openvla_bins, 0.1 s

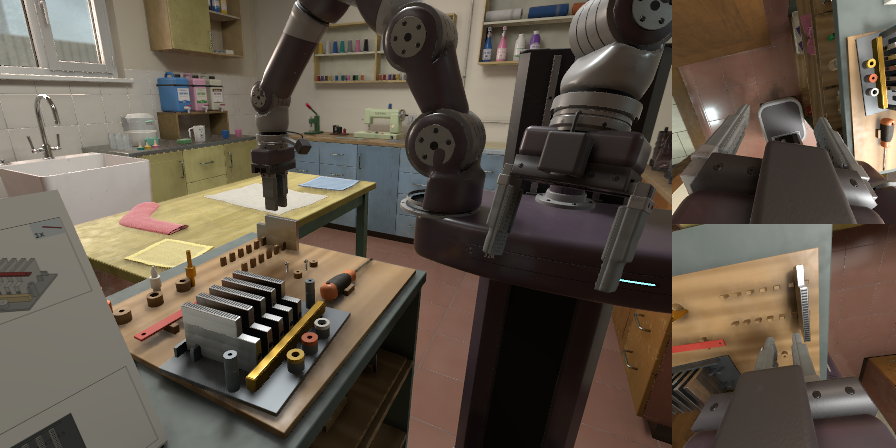R -134 -47 833, 0 95 32, 47 -28 84, 24. L 206 34 365, -23 96 13, -64 -25 73, 94. Base. Camera 365, 1 -94 -33

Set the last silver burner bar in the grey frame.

127 129 138 128 128 128 65 128 128 128 128 128 128 255 128 128 128
